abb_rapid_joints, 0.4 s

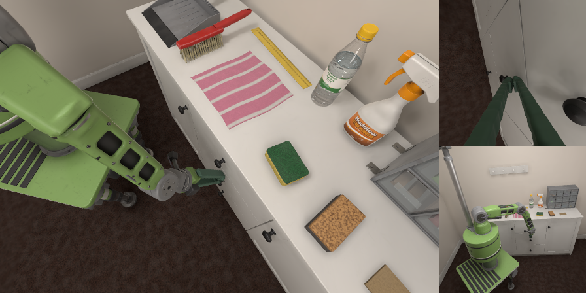R joints 16 94 68 89 28 -56, 739 -37 509, 39 38 -84, 59 60 54, 0. Torso joints 14. Camera 806 -253 1271, -10 42 -90, 98 21 -1
MoveAbsJ [16.1,94.0,68.0,89.1,28.2,-55.9], vmax, fine, tool0;
g_MoveTo 0.0;
Set_torso [13.8];

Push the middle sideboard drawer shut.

MoveAbsJ [18.3,91.7,72.7,91.8,29.0,-61.4], vmax, fine, tool0;
g_MoveTo 20.0;
